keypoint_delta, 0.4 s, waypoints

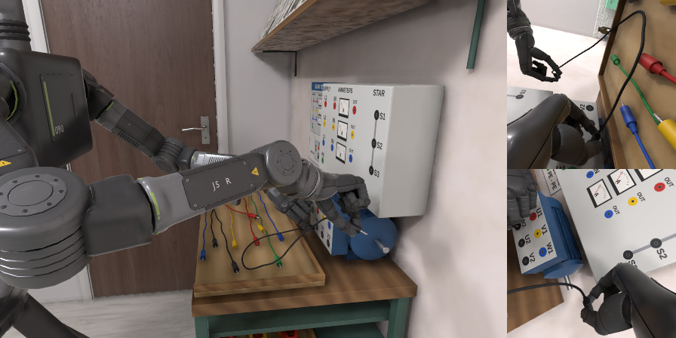R 186 268 537, 51 86 -7, 64 -33 69, 1, tips 15 36 124, 16 59 125, 7 45 63, -10 43 56, -22 42 51. L 133 369 741, 69 72 -11, -11 26 96, 0, tips 14 -35 125, 16 -57 126, 6 -44 74, -10 -40 66, -21 -39 59. Base. Camera 418, 0 28 96, 100 1 0

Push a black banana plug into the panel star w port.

R500500500503498503497501497t502512496i502490497m500499501r500500500l501499500 L507498504498504503499502494t506460479i508538477m500500496r500500496l502500496 B499500500
